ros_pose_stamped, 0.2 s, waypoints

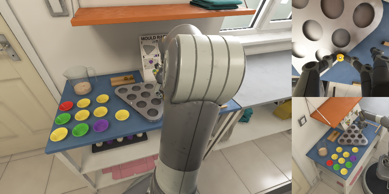R 441 -268 806, 0 -2 -100, -7 -100 2, 20, tips 0 -23 175, 30 98 176, 0 20 177, -30 94 176. Base. Head -31 42. Camera 12 114 1299, 63 -38 -67, -52 -86 0
pose: {position: {x: 0.4406, y: -0.2680, z: 0.8061}, orientation: {x: 0.999, y: -0.037, z: -0.001, w: 0.009}}
gripper: {position: 0.0196}
thumb: {thumb_x: 0.0000, thumb_y: -0.0230, thumb_z: 0.1752}
index: {index_x: 0.0303, index_y: 0.0978, index_z: 0.1756}
middle: {middle_x: 0.0000, middle_y: 0.0199, middle_z: 0.1768}
ring: {ring_x: -0.0303, ring_y: 0.0944, ring_z: 0.1761}
base: {forward: 0.0000, left: 0.0000, turn_left: 0.000}
head: {pan: -0.542, tilt: 0.737}

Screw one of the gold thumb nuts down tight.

pose: {position: {x: 0.4413, y: -0.2682, z: 0.8072}, orientation: {x: 0.909, y: -0.417, z: -0.005, w: 0.008}}
gripper: {position: 0.0056}
thumb: {thumb_x: 0.0000, thumb_y: -0.0040, thumb_z: 0.1672}
index: {index_x: 0.0303, index_y: 0.0977, index_z: 0.1757}
middle: {middle_x: 0.0000, middle_y: -0.0087, middle_z: 0.1638}
ring: {ring_x: -0.0303, ring_y: 0.0943, ring_z: 0.1762}
base: {forward: 0.0007, left: 0.0000, turn_left: 0.001}
head: {pan: -0.525, tilt: 0.735}
